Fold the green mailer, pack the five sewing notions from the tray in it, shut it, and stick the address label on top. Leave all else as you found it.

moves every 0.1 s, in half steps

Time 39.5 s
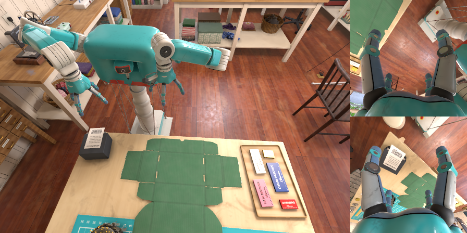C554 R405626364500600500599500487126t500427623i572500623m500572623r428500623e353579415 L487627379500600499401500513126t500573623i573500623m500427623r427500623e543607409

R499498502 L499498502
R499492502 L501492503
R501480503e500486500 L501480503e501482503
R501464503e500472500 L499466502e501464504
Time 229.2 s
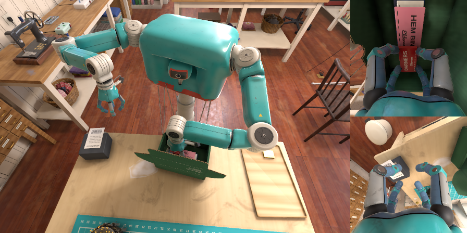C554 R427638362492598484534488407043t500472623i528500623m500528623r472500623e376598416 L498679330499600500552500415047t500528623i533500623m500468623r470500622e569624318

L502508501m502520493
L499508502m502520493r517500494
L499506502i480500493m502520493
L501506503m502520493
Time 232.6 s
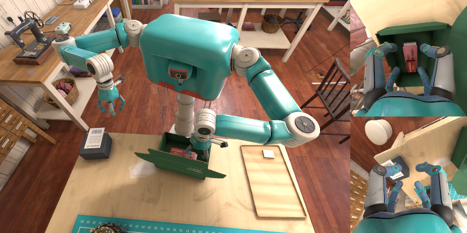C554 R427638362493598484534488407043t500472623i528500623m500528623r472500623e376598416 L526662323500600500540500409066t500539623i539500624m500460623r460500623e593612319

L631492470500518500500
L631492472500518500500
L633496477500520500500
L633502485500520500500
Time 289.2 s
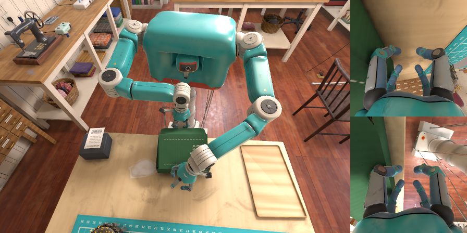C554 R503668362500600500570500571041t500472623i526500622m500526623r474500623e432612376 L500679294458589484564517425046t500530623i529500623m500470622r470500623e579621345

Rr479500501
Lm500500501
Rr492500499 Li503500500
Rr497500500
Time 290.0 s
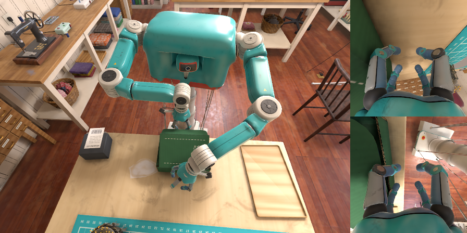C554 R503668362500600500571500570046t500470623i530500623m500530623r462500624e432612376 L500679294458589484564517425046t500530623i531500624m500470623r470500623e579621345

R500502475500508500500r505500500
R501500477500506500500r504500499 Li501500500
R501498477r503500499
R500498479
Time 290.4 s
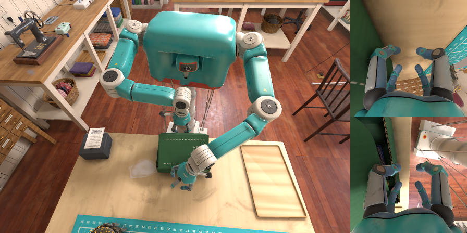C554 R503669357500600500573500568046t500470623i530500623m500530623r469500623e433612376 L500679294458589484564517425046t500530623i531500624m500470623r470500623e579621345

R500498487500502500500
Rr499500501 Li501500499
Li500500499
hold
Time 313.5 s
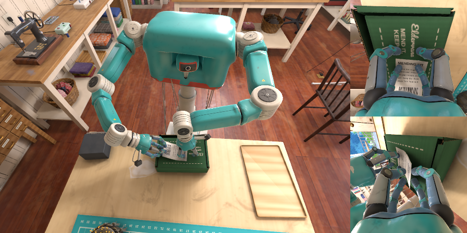C554 R482665326579561500457556570021t500483623i517500623m500517624r484500623e407631391 L511670326513599496570488430046t500530623i529500623m500470623r470500624e573606343

R477490501 Lr492500502
R475490500
R483492501
R494496500
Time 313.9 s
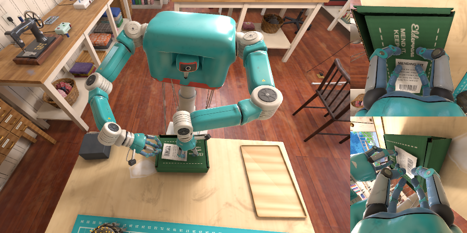C554 R477663326579561500456556570020t500483623i517500623m500516623r484500623e405630392 L511670326513599496570488430046t500530623i529500623m500470623r470500624e573606343

Lm500492502
hold
R500496500 Lr493500501
hold
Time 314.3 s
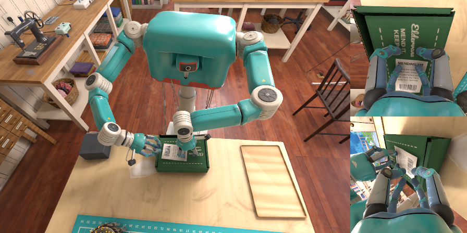C554 R476663326579561500456556570020t500483623i517500623m500516623r484500623e404630392 L511670326513599496570488430046t500530623i529500623m500470623r470500624e573606343

R483502501
R463510503
R455520504
R460528506 Lm500493502r494500501
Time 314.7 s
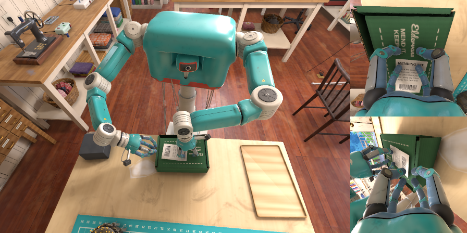C554 R470666326579562500456556570020t500483623i517500623m500516623r484500623e402631394 L511670326513599496570488430047t500530623i529500623m500469623r469500623e573606343

R476536503
R491546501 Lr495500501
R502548501
R506544500
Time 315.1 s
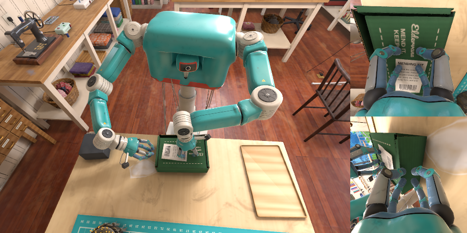C554 R467675327579561500456556570020t500483623i517500623m500516623r484500623e403635395 L511670326513599496570488430047t500530623i529500623m500469623r469500623e573606343

R511530499 Lr496500502
R515514500
R512504502 Lm500494503
Lr497500501
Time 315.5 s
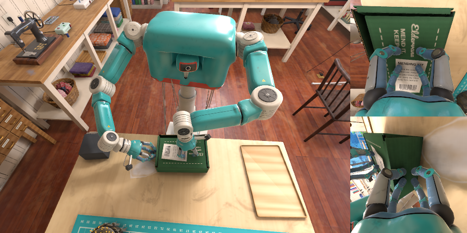C554 R469680327579561500457556570019t500484623i517500623m500516623r484500623e405637395 L511670326513599496570488430047t500530623i529500623m500469623r469500623e573606343

hold
Lm500494502r497500501
Rt500499500
L497510501r498500501
Rt500498501 L491510503
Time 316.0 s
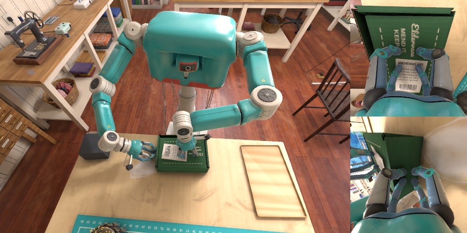C554 R469680327579562500457556570019t500484623i517500623m500516623r484500623e405637395 L511670326513599496570488430046t500530623i529500623m500470623r469500624e573606343

Rt500498501 L484510503r498500501
L482510503
L482508503
Rt500497501 L482508503
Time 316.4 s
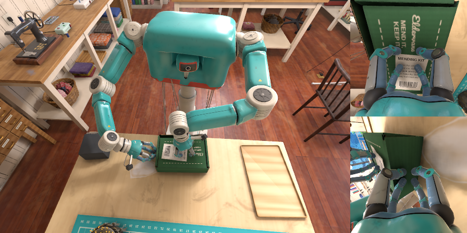C554 R469680327579562500457556570019t500484623i517500623m500516623r484500623e405637395 L507670326514599496570488430043t500530623i529500623m500473623r472500623e570607343

L486508504m500490502
Lm500489502r494500501
hold
Lm500488503
Rt500496502 L497508501r493500502
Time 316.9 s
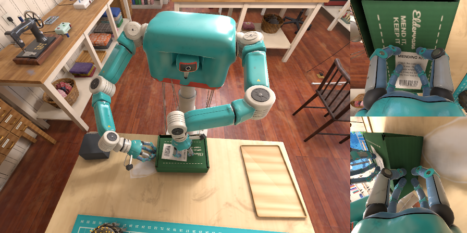C554 R469680327579562500456556570019t500484623i517500623m500516623r484500623e405637395 L506670327514599496570488430043t500530623i529500623m500473622r472500622e568607343

L491508503m500487503
L480508504r493500502
L473508504m500486503r493500502
L472508504r492500502
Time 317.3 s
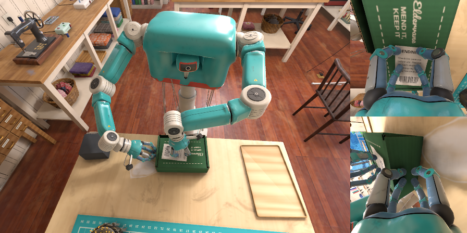C554 R469680327579562500456556570019t500484623i517500623m500516623r484500623e405637395 L502670327514599496570488430044t500530623i529500623m500473622r471500623e565607344

L471508506m500485503
Rt500496502 L472508504m500485503
Rt500495502 L473508504498500499500
L473508504r493500502
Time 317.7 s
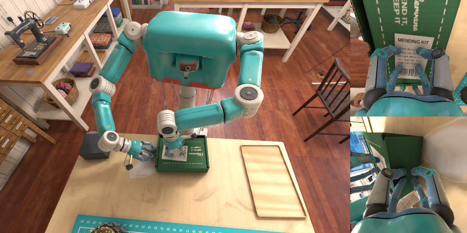C554 R469680327579562500456556570019t500484623i517500623m500516623r484500623e405637395 L497670327514599496570487430046t500530623i529500623m500470623r469500623e559607345

L473508504
L473510504
L473510504
L472510504r495500502
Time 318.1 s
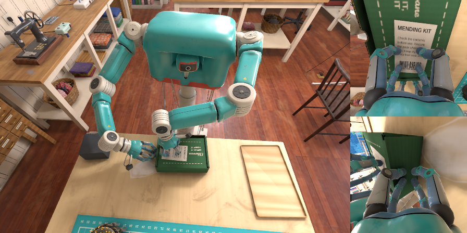C554 R469680327579562500456556570019t500484623i517500623m500516623r484500623e405637395 L492670328514599496570487430046t500530623i529500623m500470623r469500623e554607347

L472508504
L473508504
Rt500494502 L482510505r495500501
hold
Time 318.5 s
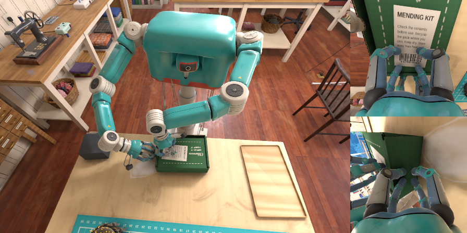C554 R469680327579562500456556570019t500484623i517500623m500516623r484500623e405637395 L487670328514599496570487430047t500530623i529500623m500469623r470500624e548607349

Lm500489503
Lr495500501
R501496498t500492502i502500500m500503500r497500500 L497508501t500503500i503500500m500487502r493500501
R492492498t500482501i510500500m500511500r489500500 L499490502t500511500i511500500m500476501r483500500
R482486498t500472500i519500500m500519500r481500501 L504468501t500519500i519500500m500465498r472500498
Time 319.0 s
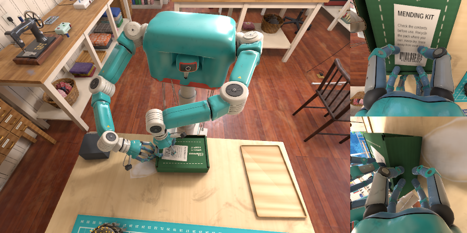C554 R468680326579561500457556570035t500474624i521500623m500521623r479500623e405637395 L487669328514599496570488430066t500536623i535500623m500456625r461500624e548607349

R472480502t500464496i525500500m500525500r475500500 L512448502t500517500i517500500m500471496r480500498
R469478505t500475497i525500500m500525500r475500500 L521436507m500495498r493500499
R469478505t500491499 L548442513501500503500t500504500m500508500r502500500
R468476502501502503500t500502501 L579454516m500512501
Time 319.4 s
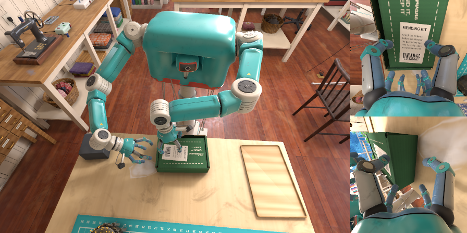C554 R462676327579561500457556570087t500445622i545500624m500545624r455500623e401635397 L492658329513599496570488429094t500549623i548500623m500442623r448500623e555601346

R470466507502508507500t500505502 L598462516503500505500
R470454516504516514500t500503501r498500500 L601464519503500505500i501500500
R469446524505520518500 L602464524503500505500m500502500
R469442524505522518500i501500500 L600464523503500505500
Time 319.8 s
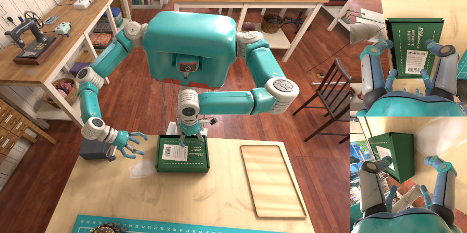C554 R454666330571570492460549577086t500450623i549500623m500549623r451500623e392629401 L516650333509600497570491429086t500550623i549500623m500450623r450500623e580597342

R472444523505522518500 L601466519503500503500
R474442523506522521500 L601466519503500503500
R474440523506522521500 L600466521503500505500
R476440524506524521500 L600464521503500505500
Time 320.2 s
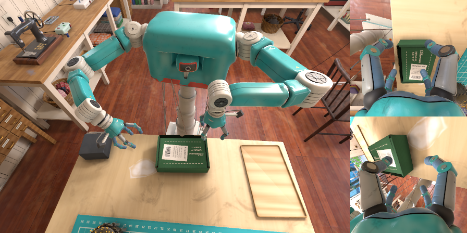C554 R448654334558580484467541585086t500450623i549500623m500549623r451500623e384617406 L538643338505600498570495429086t500550623i549500623m500450623r450500623e604593346

R476442524506524521500 L601464519503500505500
R473442525506522521500 L599464519503500505500
R474440523506522521500 L599464519503500505500
R476440524505522518500 L596464520503500505500
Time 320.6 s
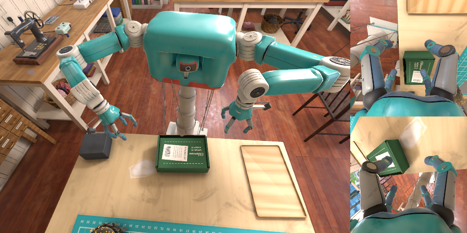C554 R443644338543588480475533591086t500450623i549500623m500549623r451500623e380605409 L557636341502600499570498429086t500550623i549500623m500450623r450500623e626588358

R484458516504516514500 L567476515
L525488508502500501500
hold
R498500499
